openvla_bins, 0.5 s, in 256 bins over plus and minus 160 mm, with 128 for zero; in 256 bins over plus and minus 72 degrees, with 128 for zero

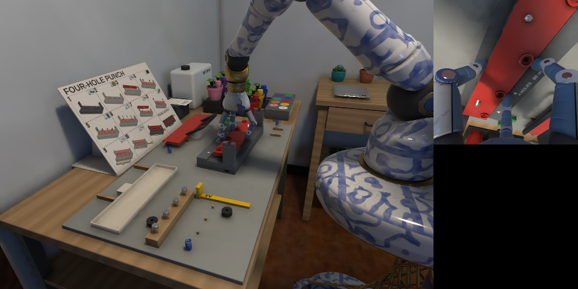R 65 -38 922, 2 90 44, -91 -17 38, 79, tips 0 -41 148, 42 28 147, -43 28 147. Base. Camera 453, -3 -89 -45

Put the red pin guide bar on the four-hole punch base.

128 129 128 128 128 128 155 128 113 131 129 136 128 127 135 128 128 128 128
